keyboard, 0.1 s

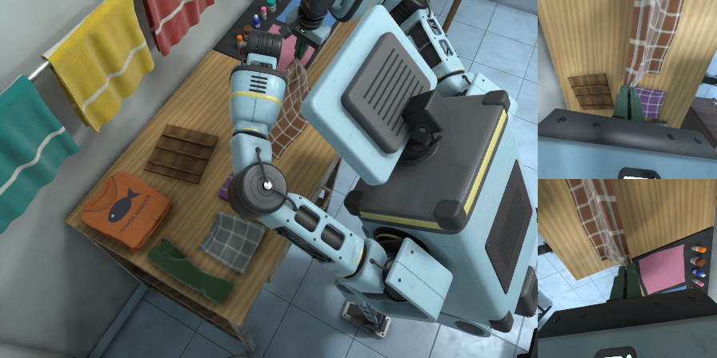R 72 818 844, -14 99 9, -80 -16 58, 2. L -51 817 667, -14 99 10, 76 17 -62, 2. Base. Camera 1811, -1 88 48, 100 2 0

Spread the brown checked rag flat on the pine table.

R> a8 r11 w2 i1 q1 j1 z2 L> a5 r11 i1 q1 j1
